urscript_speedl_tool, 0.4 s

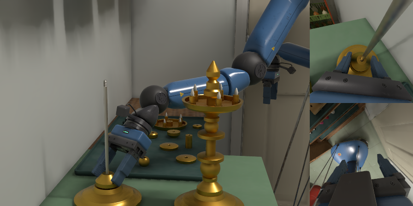R 493 388 1793, 0 100 0, 49 0 87, 94. L -110 387 939, -49 69 -53, -75 -1 67, 57. Base. Camera 1230, 0 22 98, 100 0 0

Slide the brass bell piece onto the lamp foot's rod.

speedl(in_tool([0.000, 0.000, 0.000, 0.00, 0.00, 0.00]), a=5) # right
rq_move(0) # right
speedl(in_tool([-0.009, -0.019, -0.010, 0.00, 0.00, 0.00]), a=5) # left
rq_move(131) # left
set_base([0.000, 0.000, 0.000])
